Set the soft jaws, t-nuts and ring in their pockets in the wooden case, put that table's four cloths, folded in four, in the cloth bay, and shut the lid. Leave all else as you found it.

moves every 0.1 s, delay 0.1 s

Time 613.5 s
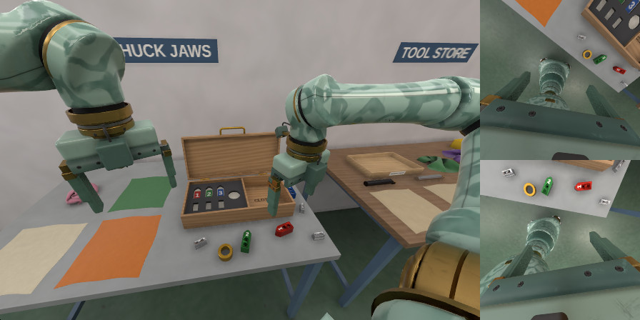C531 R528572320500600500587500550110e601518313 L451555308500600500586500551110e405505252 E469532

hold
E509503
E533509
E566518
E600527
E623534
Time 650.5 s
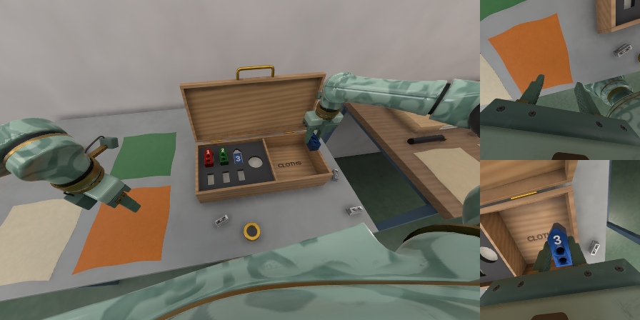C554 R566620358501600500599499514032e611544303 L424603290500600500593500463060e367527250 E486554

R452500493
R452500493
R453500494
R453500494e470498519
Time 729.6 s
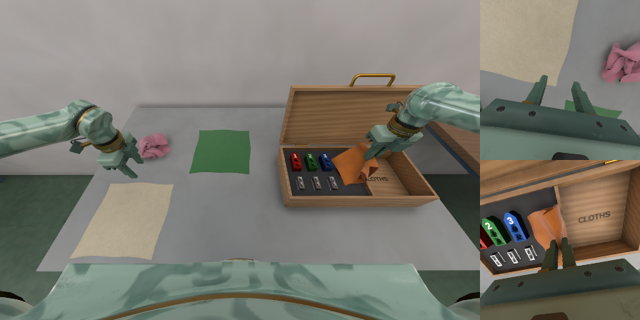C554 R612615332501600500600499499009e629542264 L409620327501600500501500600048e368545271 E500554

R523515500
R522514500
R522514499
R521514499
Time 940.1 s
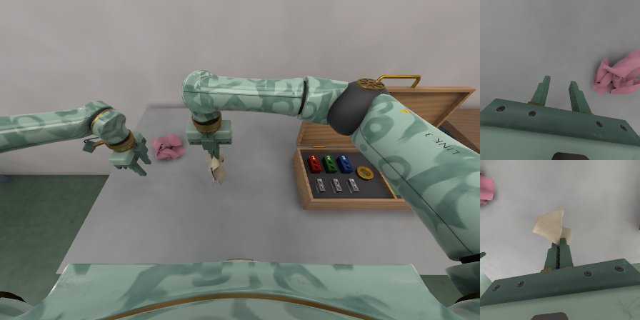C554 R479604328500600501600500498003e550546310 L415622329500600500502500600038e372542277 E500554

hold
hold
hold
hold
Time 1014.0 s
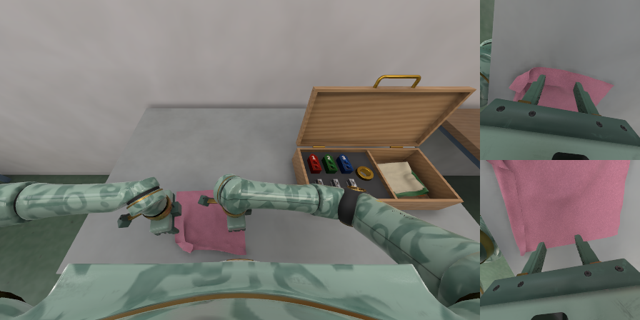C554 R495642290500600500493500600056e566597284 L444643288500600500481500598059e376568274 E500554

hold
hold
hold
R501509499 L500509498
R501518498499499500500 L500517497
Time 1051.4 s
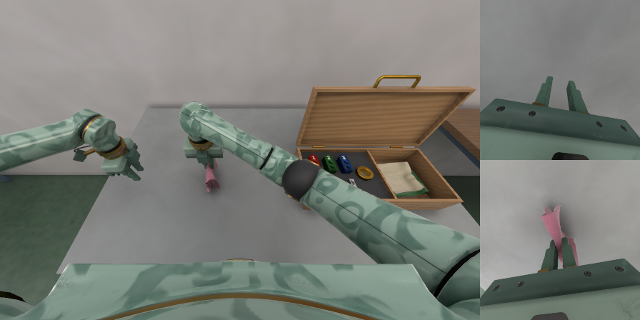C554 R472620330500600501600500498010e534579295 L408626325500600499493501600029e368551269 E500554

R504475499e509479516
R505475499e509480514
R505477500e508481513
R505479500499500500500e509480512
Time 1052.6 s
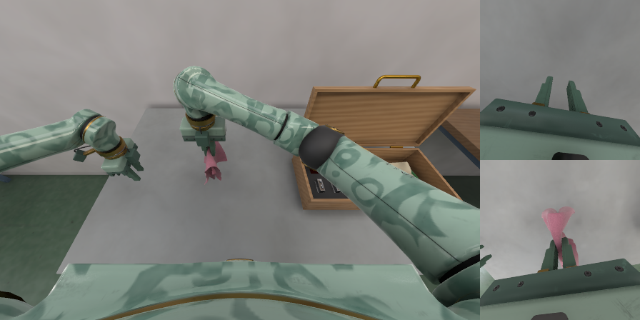C554 R475604330499600500600501498010e540566304 L408626325500600499493501600029e368551269 E500554

hold
hold
hold
hold
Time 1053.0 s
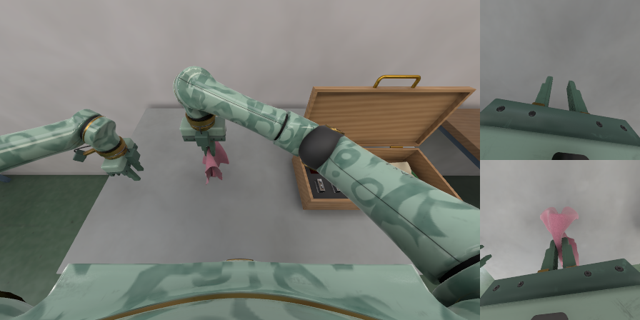C554 R475604330499600500600501498010e540566304 L408626325500600499493501600029e368551269 E500554

hold
hold
hold
hold
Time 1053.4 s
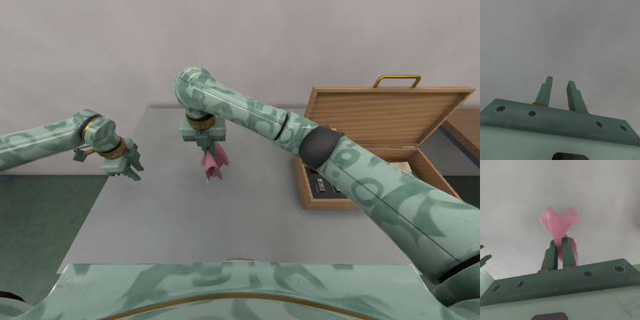C554 R475604330499600500600501498010e540566304 L408626325500600499493501600029e368551269 E500554

hold
hold
hold
hold
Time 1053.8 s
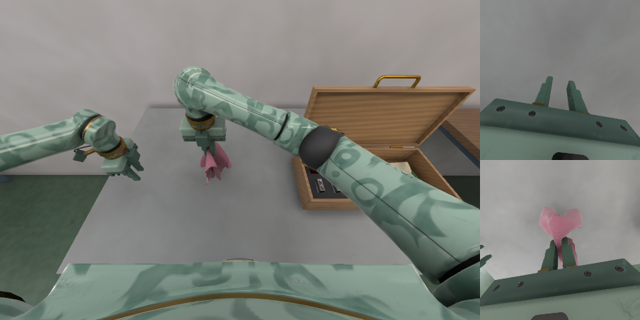C554 R475604330499600500600501498010e540566304 L408626325500600499493501600029e368551269 E500554

hold
hold
hold
hold
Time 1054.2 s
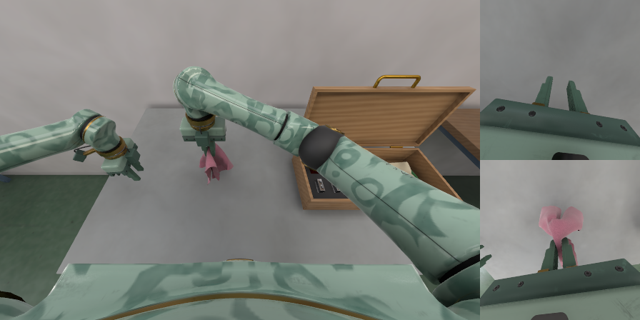C554 R475604330499600500600501498010e540566304 L408626325500600499493501600029e368551269 E500554

hold
hold
hold
hold
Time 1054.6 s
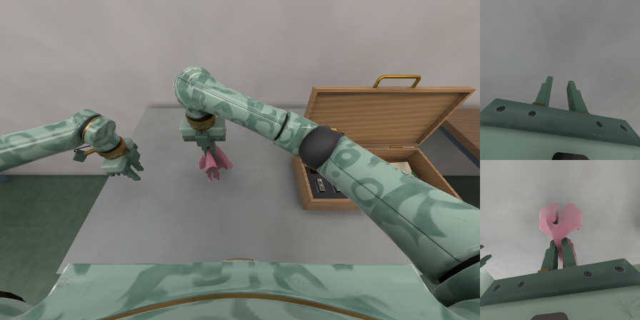C554 R475604330499600500600501498010e540566304 L408626325500600499493501600029e368551269 E500554

hold
hold
hold
hold
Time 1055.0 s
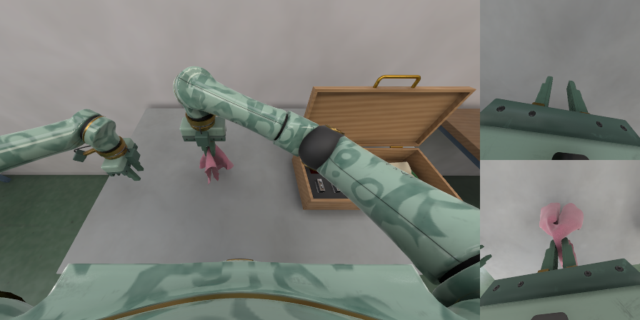C554 R475604330499600500600501498010e540566304 L408626325500600499493501600029e368551269 E500554

hold
hold
hold
hold
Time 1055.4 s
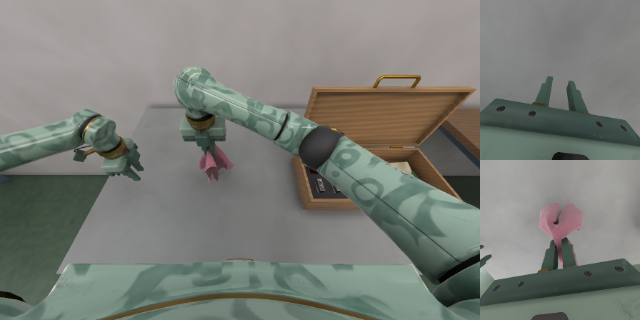C554 R475604330499600500600501498010e540566304 L408626325500600499493501600029e368551269 E500554

hold
hold
hold
R503494500499501500500 L504497499501500497500
R505489501498503500500 L507495499501499494500
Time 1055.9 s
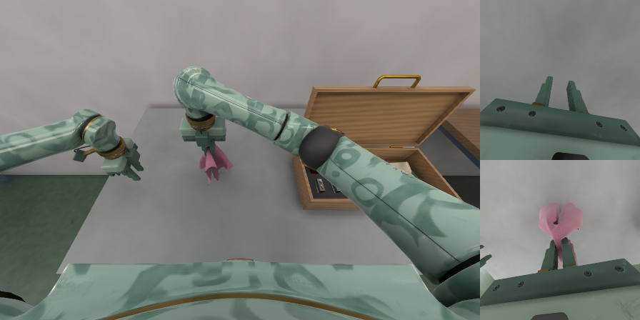C554 R475603330499600499600501498010e541565304 L409625325501600500493500600029e367551268 E500554

R507485502497504500500 L510493499502498491500
R508483502496505500500 L513492499502498488500
R509481502495507500500 L515491499502499486500
R510480502494508500500 L516489499502499484500
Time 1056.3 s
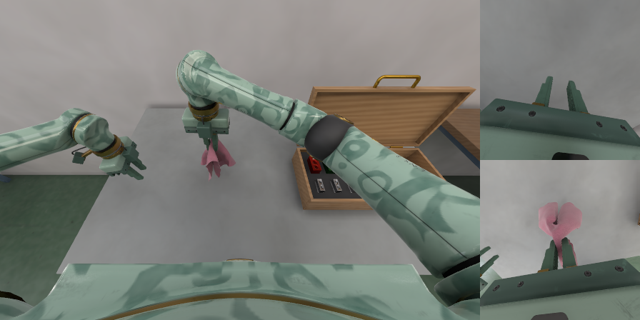C554 R478596331499600494600500490010e544559307 L414622324517598502491499600029e366551265 E500554

R510483502494508500500 L517488499502498483500
R510486502495507501500 L517489498502498483500
R509489502496508502500e510497502 L517488499503498484500
R509491502496508502500e510500501 L517487499503498484500
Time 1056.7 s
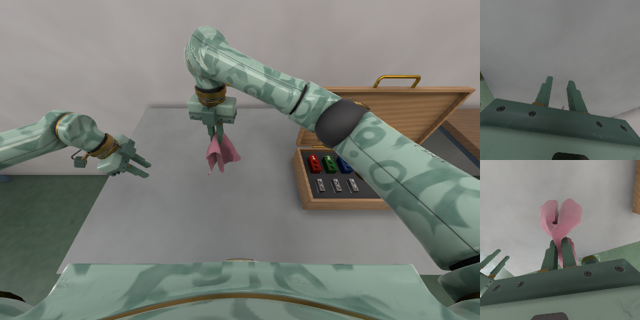C554 R482590332496599487598501479010e548554309 L421617324540591506488499599029e364550260 E500554

R509493501496508502500e511497502 L517487498502498483500
R510493502496508502500 L517487499502498483500
R509493502496508502500 L517487499502498483500
R509493502496508503500 L516487499503498483500
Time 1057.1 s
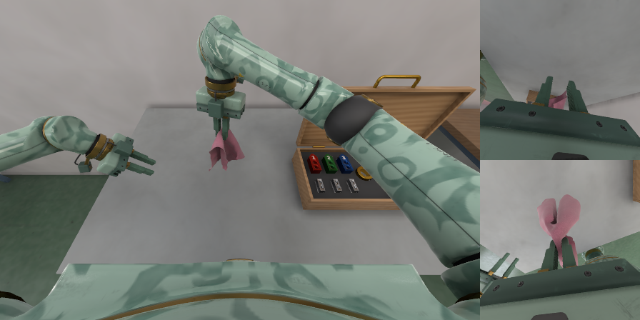C554 R486587333492598483595502469010e551553309 L427613324558581510485499599029e363550257 E500554

R509494502496508503500 L517488498503498483500
R509494502496508502500 L518488499503498483500
R509494502496508502500 L518489499503497484500
R509494502496508502500 L519490500504496484500
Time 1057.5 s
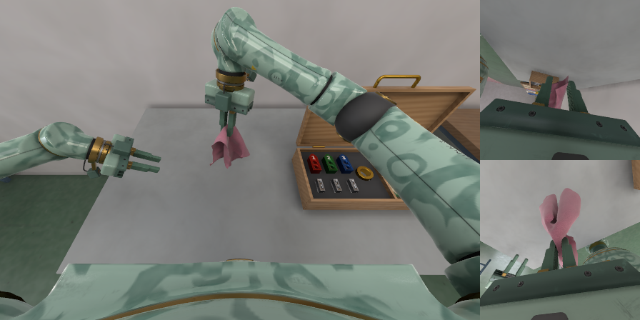C554 R489585334486597479590504458010e556552310 L435608323575564514482499598029e362550254 E500554

R509493502496508502500 L520492499505496484500
R509493502496508502500 L521492499505496484500
R509493502496508503500 L520492500505496484500
R509493502496508503500 L520492500505496485500
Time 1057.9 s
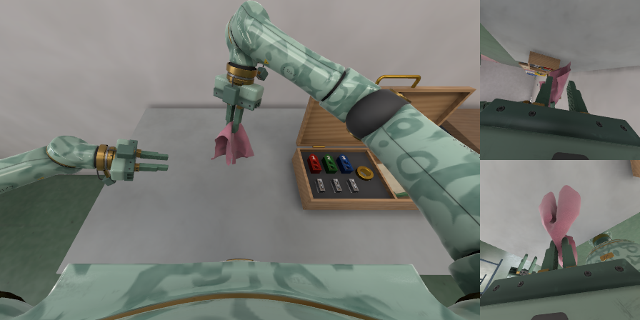C554 R493582335479594475584504446010e562550310 L444604323588542523475498597029e362554253 E500554

R509493502496508502500 L520492500505496485500
R509493502496508502500e510501499 L520492500506496484500
R509493502496508502500 L520492500506496484500
R509494503496508502500 L519492499505495485500
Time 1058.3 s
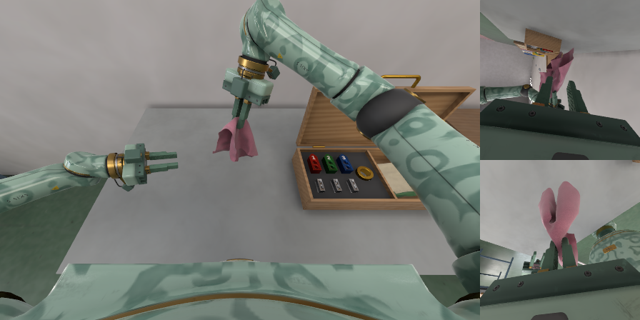C554 R497579336473592472578503437010e566550310 L451601323593522530470497595029e363559252 E500554

R508493503496508502500 L519491499505495485500e507522498
R509493502496508502500 L519491499505496484500
R509493502496508503500 L518492500505496484500
R508494502496508503500 L517492499505496485500
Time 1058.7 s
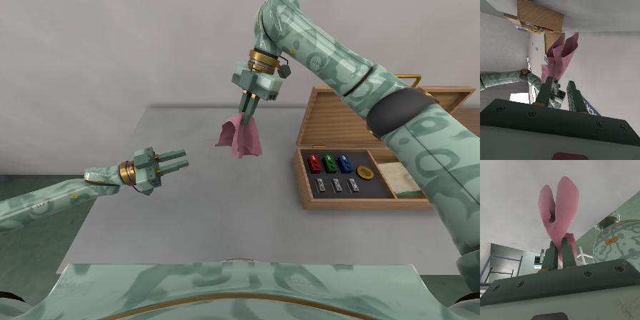C554 R501576338466589471568502427009e572549309 L460597323593496537463498593029e368572251 E500554

R507495502496508502500 L515493499505496486500
R507495502497507501500 L514493499504496487500
R506495502498505501500 L511495500503497490500
R505496501499503501500 L509496499503498493500e513520493
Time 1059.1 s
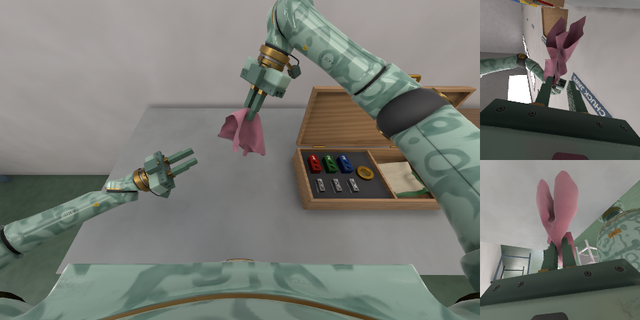C554 R504574339461587470561500420009e575549308 L466595323588478541458500591029e374583248 E500554

R503498500499502501500 L505498499e509513494
Le504505497
L500499500500500499500
hold
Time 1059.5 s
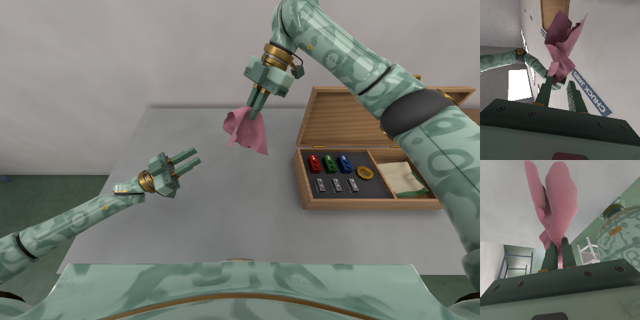C554 R504574339460587470559500419009e576549308 L467594323587474542457500590029e376587247 E500554

L500499500500500500500
hold
hold
L500500499
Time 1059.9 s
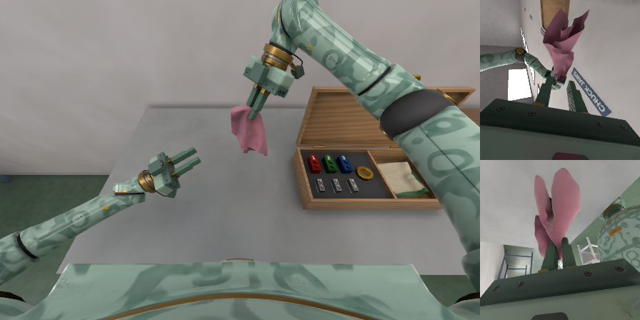C554 R504574339460587470559500419009e576549308 L467594323587474542457500590029e376587247 E500554

hold
hold
hold
hold
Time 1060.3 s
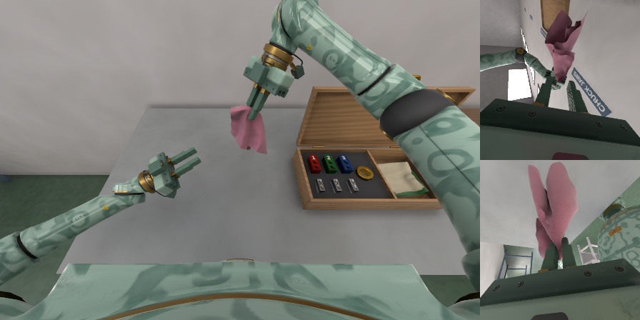C554 R504574339460587470559500419009e576549308 L467594323587474542457500590029e376587247 E500554

hold
hold
hold
hold
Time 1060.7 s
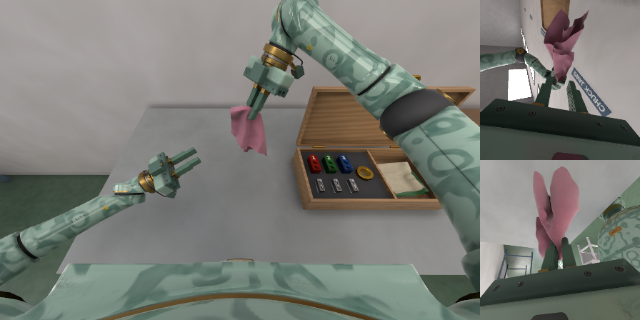C554 R504574339460587470559500419009e576549308 L467594323587474542457500590029e376587247 E500554

hold
hold
hold
hold
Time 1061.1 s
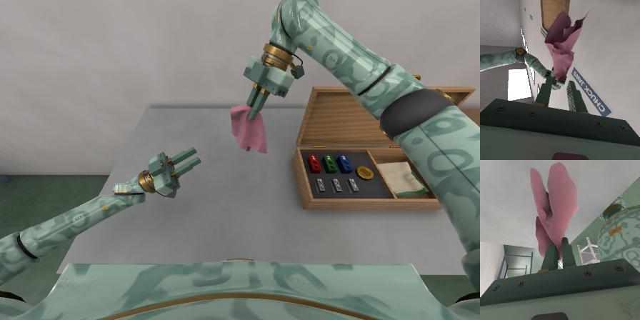C554 R504574339460587470559500419009e576549308 L467594323587474542457500590029e376587247 E500554

hold
hold
hold
hold
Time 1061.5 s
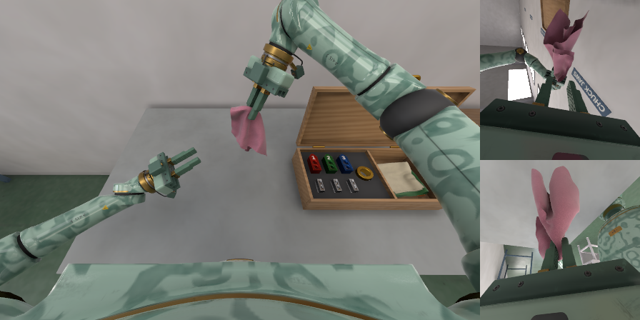C554 R504574339460587470559500419009e576549308 L467594323587474542457500590029e376587247 E500554

hold
hold
hold
hold
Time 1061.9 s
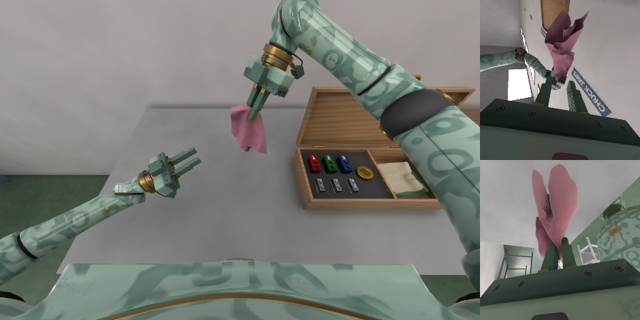C554 R504574339460587470559500419009e576549308 L467594323587474542457500590029e376587247 E500554

hold
hold
hold
hold
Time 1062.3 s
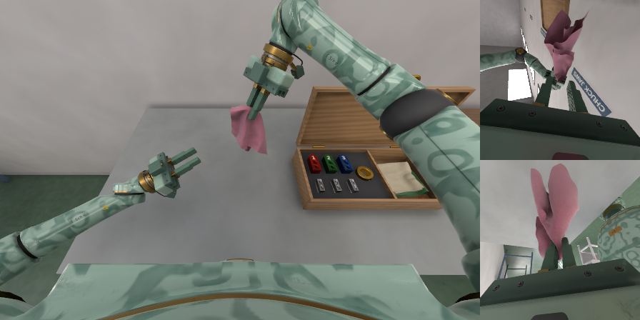C554 R504574339460587470559500419009e576549308 L467594323587474542457500590029e376587247 E500554

hold
hold
hold
R500500499500499500500 L501499500500502500500
R499501498500497500500 L502499500500504501503
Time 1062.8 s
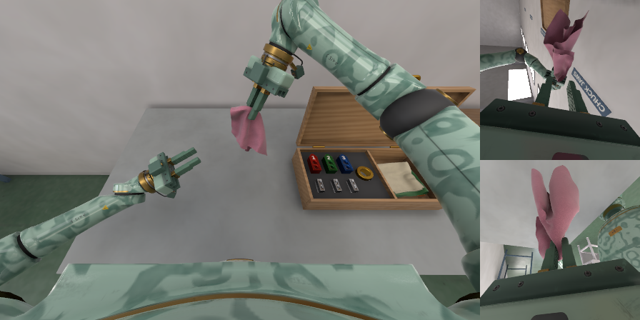C554 R504574339460587470560500420009e576549308 L467594323588474541458500591029e376587247 E500554

R498502496500496500500 L503498501500505502500
R498502495500494500500 L504498502500507502500
R498503494501493499500 L504498502500509502500
R498503494501493499500 L504498502500510502500
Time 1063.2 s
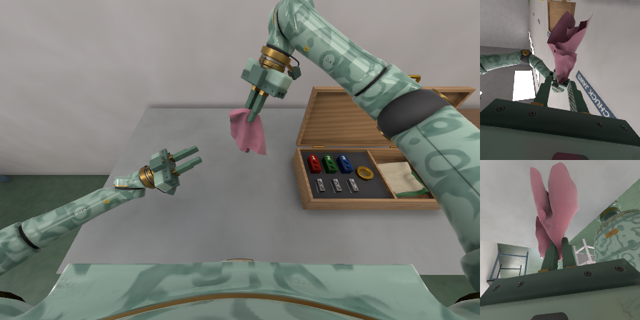C554 R504575337463587467566500425009e575549308 L469594324592476532467499594032e376584253 E500554

R497504494500493500500 L505497501500510503500
R498504494500493500500 L505497501500510503500
R498504494500492500500e493504501 L504497502500510503503
R497503494500492500500e492504501 L504497502500510502500
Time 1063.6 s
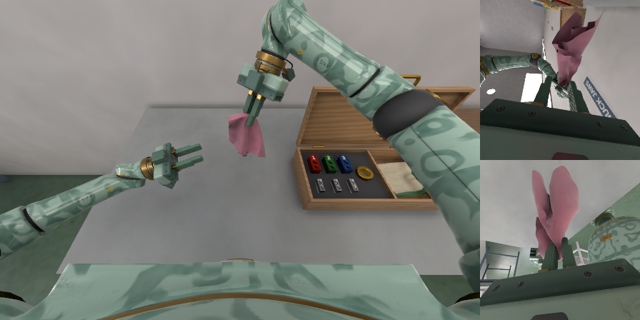C554 R502577335467587464574500432009e573550309 L471593325596480518481498598033e376581260 E500554

R497503494500492500500 L504497502500510502500
R498503494501492499500 L504497502500510503500
R498504494501493499500 L504497501500510503500
R498504494500493500500 L504497501500510502500
